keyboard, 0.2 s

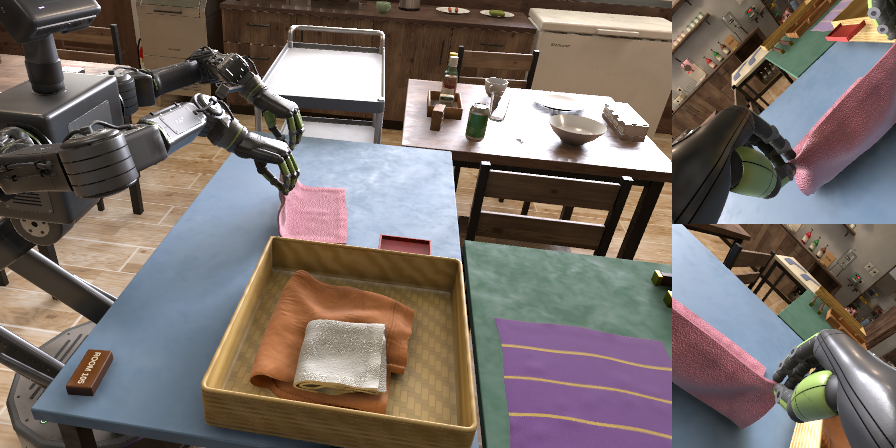R -90 533 1021, 27 96 2, 96 -27 8, 0, tips 15 45 121, 21 59 125, 4 55 123, -12 54 122, -28 56 109. L -94 534 1248, 25 96 -9, -90 27 33, 0, tips 15 -42 123, 21 -57 126, 4 -54 124, -12 -50 122, -28 -53 109. Base. Camera 667, 3 52 85, 100 -5 0

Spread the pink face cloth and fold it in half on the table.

R> a4 f3 L> a2 f3 s1 j1
